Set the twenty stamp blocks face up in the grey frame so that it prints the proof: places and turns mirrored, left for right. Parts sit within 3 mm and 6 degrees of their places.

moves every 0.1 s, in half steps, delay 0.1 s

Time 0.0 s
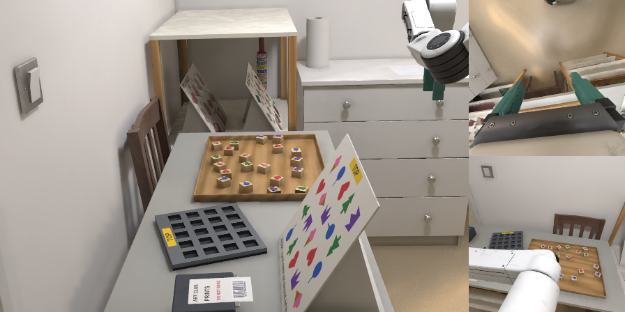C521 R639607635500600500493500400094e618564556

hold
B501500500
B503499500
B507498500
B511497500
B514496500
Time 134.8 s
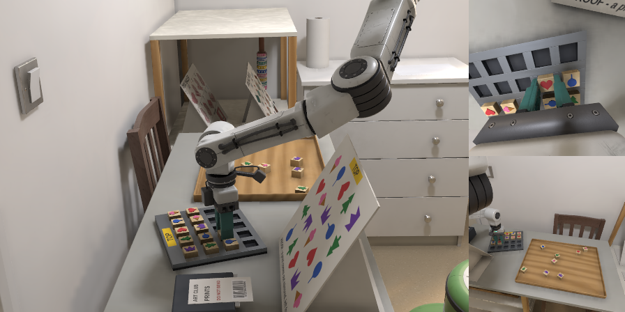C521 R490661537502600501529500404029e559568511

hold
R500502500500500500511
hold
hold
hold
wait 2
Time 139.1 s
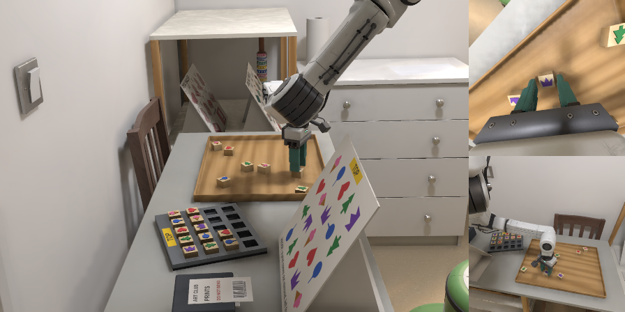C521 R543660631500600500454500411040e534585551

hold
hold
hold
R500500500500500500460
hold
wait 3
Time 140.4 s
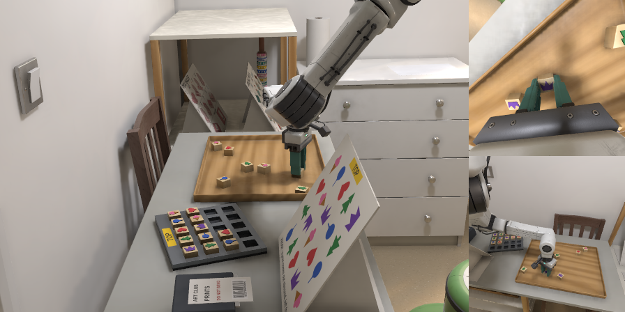C521 R543661631500600500454500411029e534585551

R497444497501496502500e486480489
R491424489502486504500e488476479
R475414474504480505500e496470460
R456414450504478505500e503458437
R441422430502478504500
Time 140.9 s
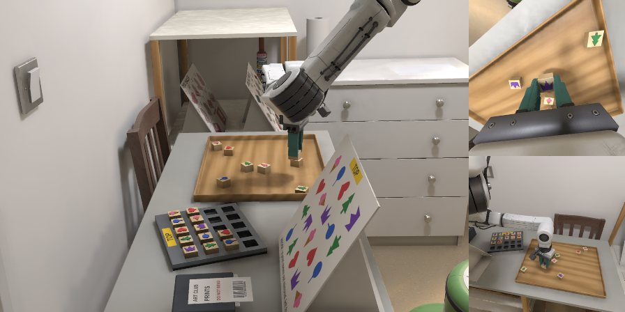C521 R538641625497600502465501406029e533577542

R432434416502476504500
R426450410503476503500
R421464406504478505500
R420476404504478505500
R421486401504478505500e553460437
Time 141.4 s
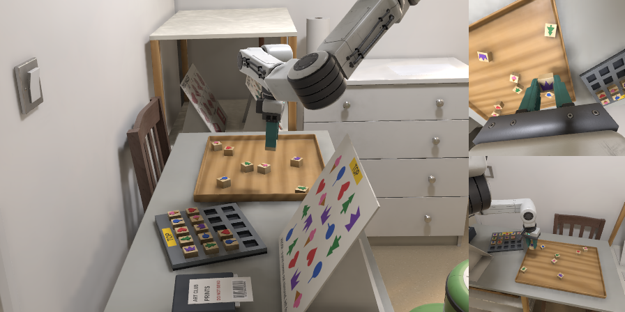C521 R518629602493600504485503401029e543564519

R421498401504478505500e551466447
R420508402504478505500
R422520403504478505500
R423532405504478505500
R427548410504478505500
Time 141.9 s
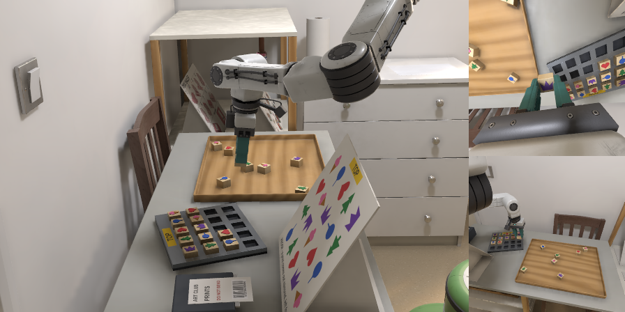C521 R496632575488599507506507400029e556560509

R432562416506478504500e521524502
R445570430506476504500e513530510
R462570453506478504500
R478560475503482503500
R490544491502488504500
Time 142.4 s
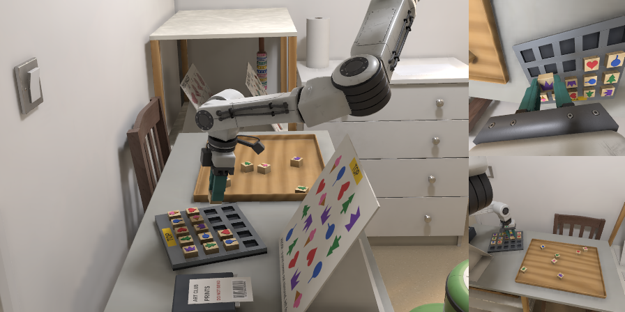C521 R484649559484598509525513404029e560568511

R497524499501492502500
R500510500
hold
hold
hold
hold
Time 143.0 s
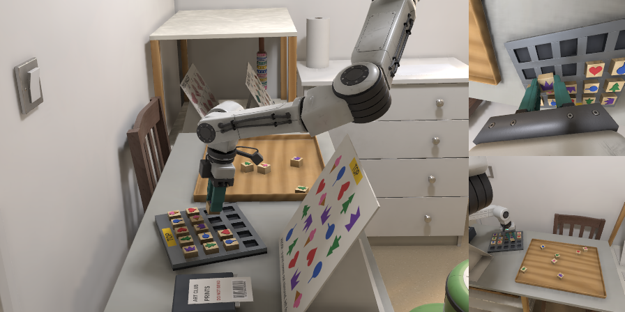C521 R483653559483598509528514405029e561571512

R501512502501502497500
R503526503502502495500
R503526503
R501518502
R502510499
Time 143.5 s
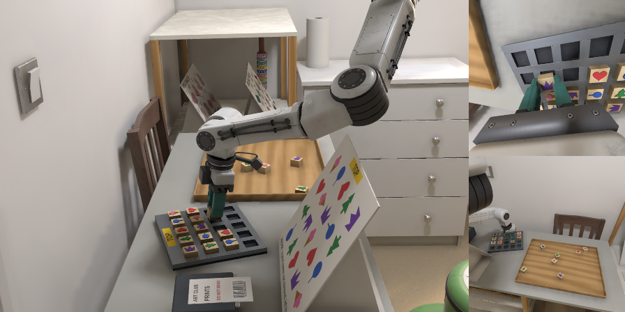C521 R483658560485598510528514405029e560573514

R505504498
R505500498497500499500
R504502498495500493500
R502504499494500487500
R500506500492500482500
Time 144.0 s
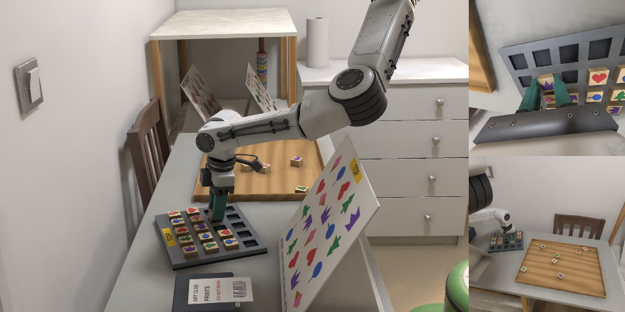C521 R484659559490599507528510405029e557573515

R499506503489500481500e448486521
R499508503490500483500
R499508503493500490500
R499508503
hold
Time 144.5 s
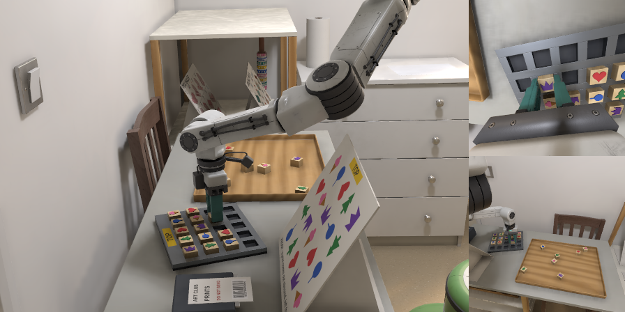C521 R484661559502600500529500404029e548571520

hold
hold
R500500500502500499511
hold
R500500500500500500500
hold
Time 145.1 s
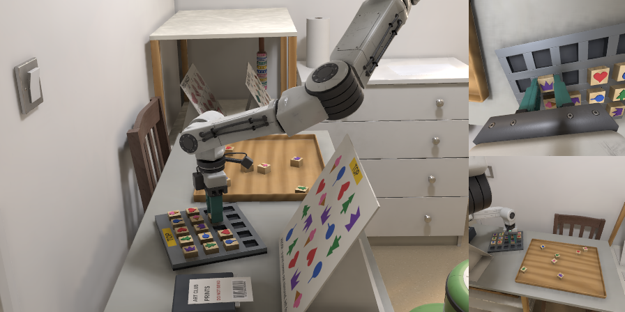C521 R484661559502600501529500404029e548571520

hold
hold
R500488500500502500500
R500468500500508500500
R501444508500518500500
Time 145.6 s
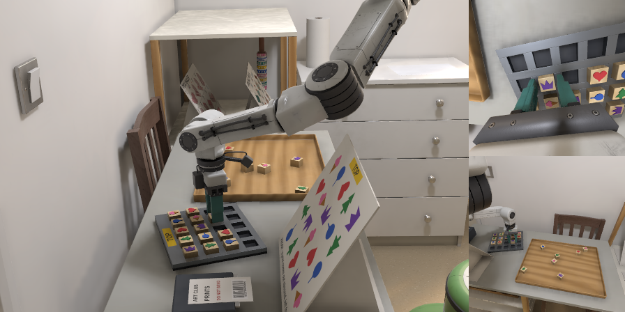C521 R484658560502600501526500403040e548570519

R506428524501530502500e491458480
R511420545501538502500
R517422569500540500500
R521432587500540500500
R525444596500540500500e456474519
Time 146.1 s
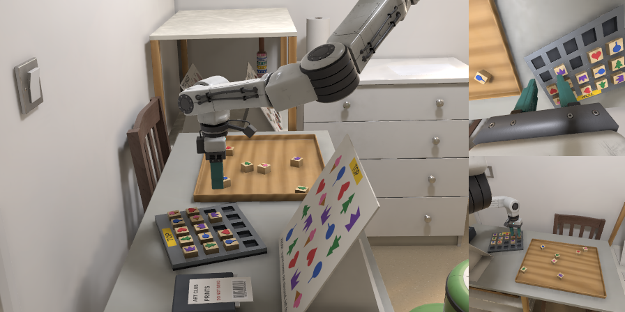C521 R487639574501600500493500400040e543560517

R526456602500540500500e448478530
R528466608502540499500e446488541
R529476610502540499500e446496550
R528484612500540500500e443500560
R528496612500540500500e442504572
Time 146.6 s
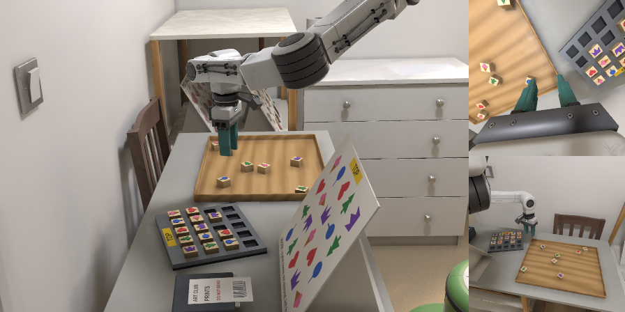C521 R494630602501600500457501410040e529557529

R530506612500540500500e447510578
R529518610501540502500e452514585
R526528609501540502500e458518588
R526540604500540500500e464522592
R526554598500538500500e473526593
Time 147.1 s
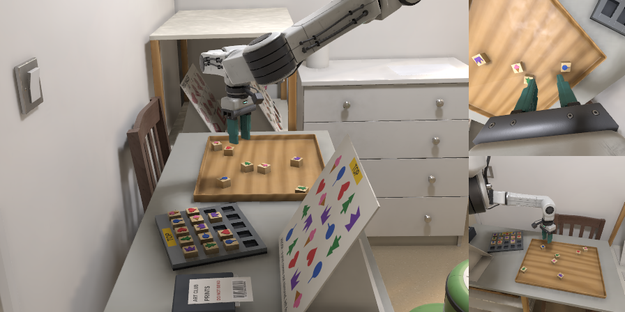C521 R502636631501600500427500431040e516561552

R521560583503538501500
R515562559503536501500
R508556534501528502500
R505542515500516500500
R501522506
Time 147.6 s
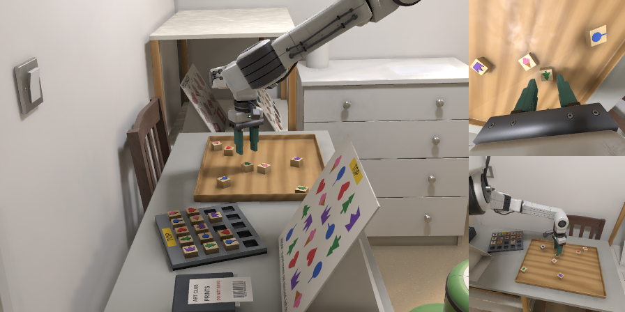C521 R506651645500600500411500454040e515567567

R500508500501502502500
hold
R500498500500500500500
hold
R500500500
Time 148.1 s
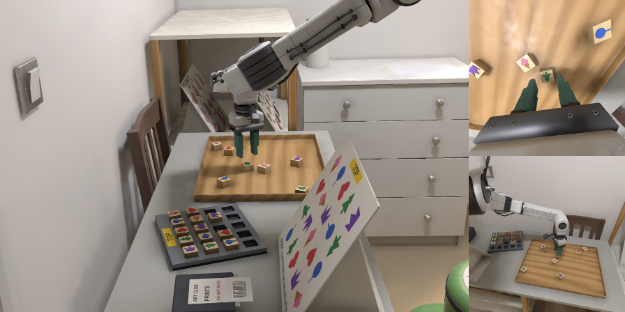C521 R505652646500600500411500455040e515568567

hold
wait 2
R502514499
R502530499
R502538499
R500534500e504510509
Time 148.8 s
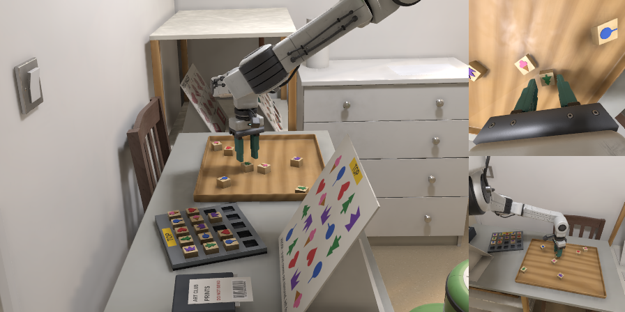C521 R506658645500600500411500455040e517571568

R500526500
R498514501
R500506500
hold
hold
